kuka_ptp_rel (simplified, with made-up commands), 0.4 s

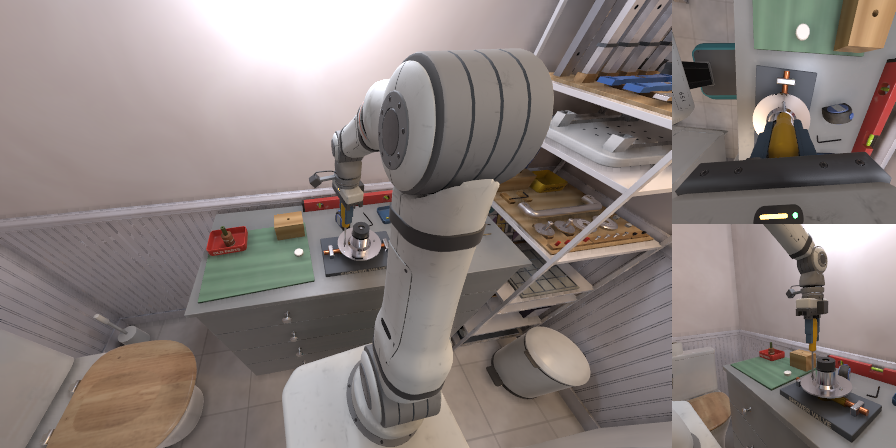R joints 6 8 116 0 57 -100, 480 -42 195, 0 0 -100, 100 8 0, 27. Torso joints 510. Base. Camera 2 127 664, 68 -20 -70, -28 -96 0

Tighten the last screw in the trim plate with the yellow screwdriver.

PTP_REL {A1 0.07, A2 0.39, A3 0.20, A4 0.28, A5 -0.38, A6 28.33}
GRIP(0.0)
